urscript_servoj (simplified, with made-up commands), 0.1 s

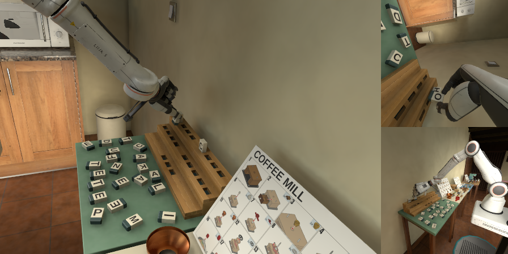R joints -4 34 103 -68 -47 4, 766 194 166, 74 9 -67, -6 100 8, 13, tips 21 42 176, 22 89 178, 9 64 88, -15 61 80, -31 59 72. Torso joints 518. Base. Camera 424 -747 620, 36 81 -46, 93 -36 8
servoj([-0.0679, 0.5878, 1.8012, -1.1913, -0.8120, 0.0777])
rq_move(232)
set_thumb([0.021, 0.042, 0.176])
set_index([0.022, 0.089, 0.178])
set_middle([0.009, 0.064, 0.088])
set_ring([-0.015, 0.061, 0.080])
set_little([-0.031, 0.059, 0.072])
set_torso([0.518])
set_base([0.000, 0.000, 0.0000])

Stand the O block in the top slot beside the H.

servoj([-0.0694, 0.6317, 1.8449, -0.8584, -0.9060, -0.2804])
rq_move(255)
set_thumb([0.023, 0.052, 0.173])
set_index([0.023, 0.080, 0.175])
set_ring([-0.015, 0.061, 0.079])
set_base([0.000, 0.000, 0.0001])
